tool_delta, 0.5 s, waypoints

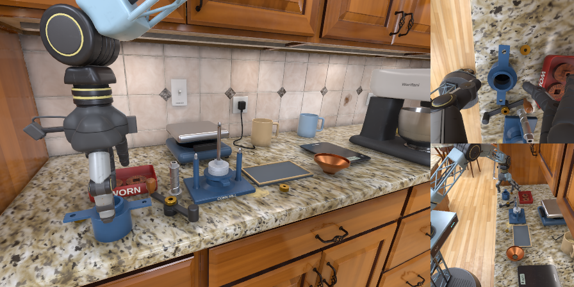R -208 230 369, 0 100 0, -37 0 93, 88, tips 0 -57 176, 30 125 157, 0 54 178, -30 124 157. Camera 1234, 0 31 95, 100 -2 0

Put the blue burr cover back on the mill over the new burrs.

R500501536500500500501t500500500i500500500m500500500r500500500
